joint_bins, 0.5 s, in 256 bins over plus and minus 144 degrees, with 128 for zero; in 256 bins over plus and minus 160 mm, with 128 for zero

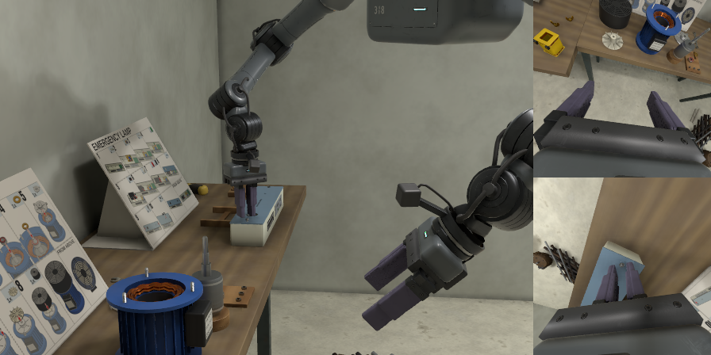R joints 18 61 -57 107 -63 -37 -153, 295 -327 906, 0 0 -100, 100 1 0, 18. L joints -9 65 -9 85 -41 14 -135, 466 463 1012, 54 -48 -69, -58 -81 11, 94. Torso joints 629. Base. Camera 974 1170 1383, -43 -87 -23, -90 44 -2

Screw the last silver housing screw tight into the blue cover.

128 127 128 127 128 128 128 49 128 128 128 128 128 128 128 255 128 128 128 128
